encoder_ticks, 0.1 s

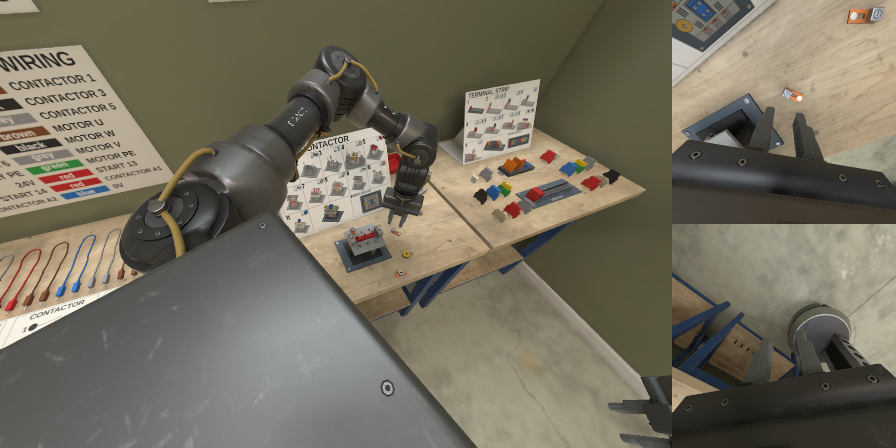R joints 109 37 -124 119 -64 4 -138, 460 -270 152, 0 0 -100, -81 -59 0, 30. L joints 98 32 -126 91 -58 7 -2, 550 301 73, 0 0 -100, 50 -87 0, 26. Torso joints 824. Base. Head 51 51. Camera 98 59 653, 39 48 -78, 78 -63 0
3291,2466,642,3398,1323,2089,477,30,3162,2416,615,3082,1387,2123,2026,26,824,0,0,2048,2628,2633

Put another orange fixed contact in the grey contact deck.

3291,2467,642,3399,1324,2088,477,30,3135,2402,609,3035,1403,2123,1878,26,824,0,0,2048,2628,2633
